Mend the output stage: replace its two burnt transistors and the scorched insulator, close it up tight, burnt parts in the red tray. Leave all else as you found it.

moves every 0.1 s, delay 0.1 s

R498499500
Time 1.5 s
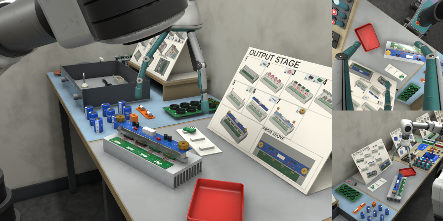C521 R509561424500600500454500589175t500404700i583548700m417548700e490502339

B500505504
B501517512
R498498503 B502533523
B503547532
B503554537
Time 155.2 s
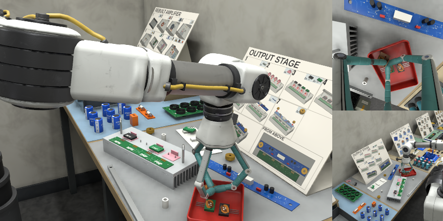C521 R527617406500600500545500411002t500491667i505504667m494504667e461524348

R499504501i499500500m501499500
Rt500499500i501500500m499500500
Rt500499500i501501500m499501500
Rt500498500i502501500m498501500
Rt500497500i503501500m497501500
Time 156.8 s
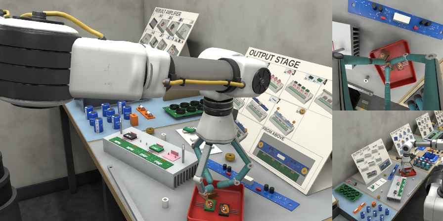C521 R527611406500600500545500411014t500487667i511507668m488507668e460523348

R500436517
R501443529
R502453540500499501500
R503469544
R503482540
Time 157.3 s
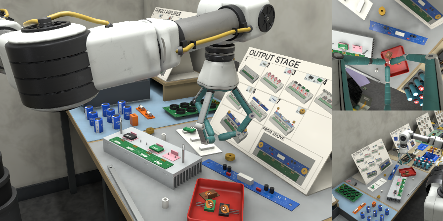C521 R528586419500600501546501411014t500487667i511507668m488507668e468527354

R501493526
hold
R498498503
hold
hold
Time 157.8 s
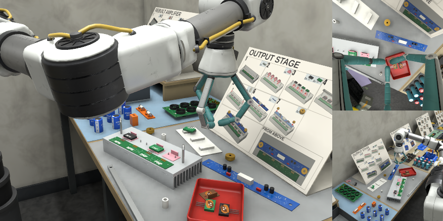C521 R528585425499600500546500411014t500487667i511507668m488507668e473530358

Rt500499501i501500500
Rt500490511i508504510m492505510
Rt500465527i530517527m471517527
Rt500437530i554531531m446532531
Rt500438518i559534518m441534518
hold
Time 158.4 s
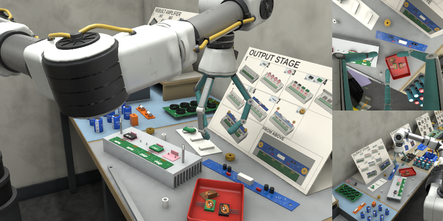C521 R528585426499600500546500411090t500447696i543525696m456525696e473530358

Rt500481499i517510498m483510498
Rt500492499
hold
R499499502t500502500i498499500m502499500
R498499508500500499500t500508500i493496500m507496500
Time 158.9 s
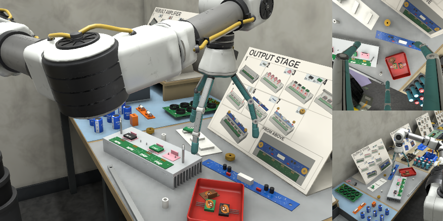C521 R528585425499600500546500411175t500404700i583548700m417548700e473530358

R497499515t500511500i490494500m510494500
R495499522500499498500t500511500i490494500m510494500
R494499527t500511500i491494500m509494500
R492500532500500497500t500511500i490494500m509494500
R491501536500500497500t500511500i490495500m509495500e514506516
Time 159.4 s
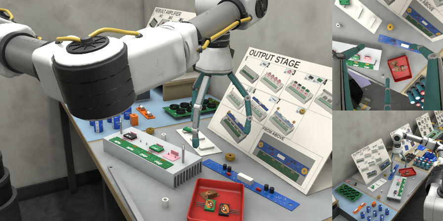C521 R528585432501600500547500412148t500419700i569540700m430540700e476532361

R490502539500500496500t500511500i490495500m510495500
R489503541500500496500t500511500i490494500m510495500
R487505544500500496500t500511500i490494500m510494500
R487506547500499495500t500511500i490494500m510494500
R487507549500499495500t500511500i490494500m510494500
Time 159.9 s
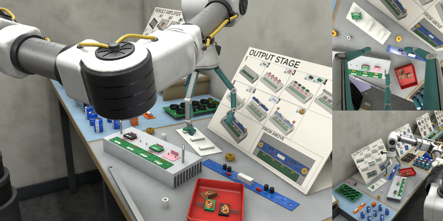C521 R523587451507600500547497412107t500440700i551530700m447530700e485537373

R487509551500499494500t500511500i490494500m510494500
R487510552500500494500t500511500i490494500m510494500
R488511554500500493500t500512500i490494500m510494500
R489512556500500493500t500512500i490494500m510494500
R492513557500499493500t500512500i489494500m511494500
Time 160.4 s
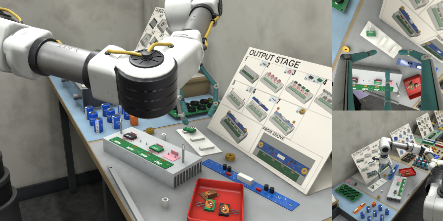C521 R519592474516599500547492412070t500459700i535520700m463521700e494543392

R495514557500499493500t500513500i489494500m511494500
R499514557500499493500t500513500i489494500m511494500
R503515556500500493500t500513500i489494500m511494500
R508515555500500493500t500506500i490494500m511494500
R514515553500499494500t500506500i495497500m505497500
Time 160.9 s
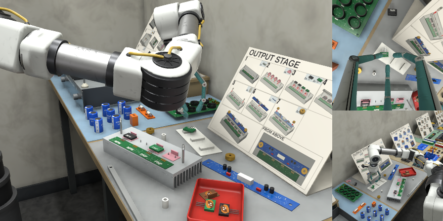C521 R519598499525597499546487412029t500480700i518511700m481511700e499548415

R520513551501499495500t500502499
R525512546501499495500t500507498i495497498m505497498
R530511542t500502500i499499500m502499500
R533510536m501499500
R537508532
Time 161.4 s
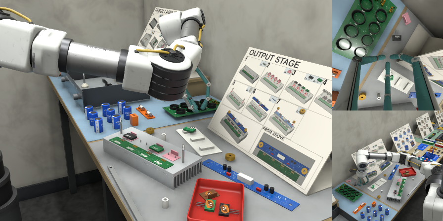C521 R528604518531595499546484413015t500486699i512507699m488507699e499549431

R539506527
R540505524
R540504520
R538503517
R534502512
